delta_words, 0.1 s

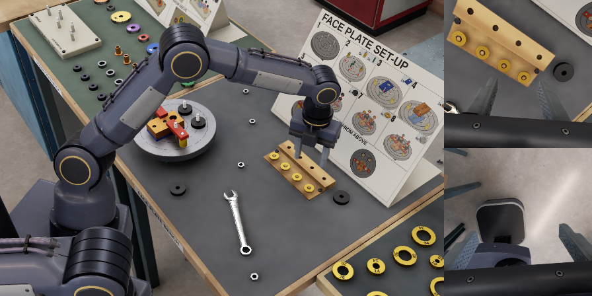R -142 736 330, 0 100 0, -36 0 -93, 110. L 207 944 915, -1 100 0, 89 0 -45, 54. Base. Camera 1046, -1 70 71, 100 1 0

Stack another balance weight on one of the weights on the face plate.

R right 0 L right 48 down 9 near 30 ccw 2 B500500500
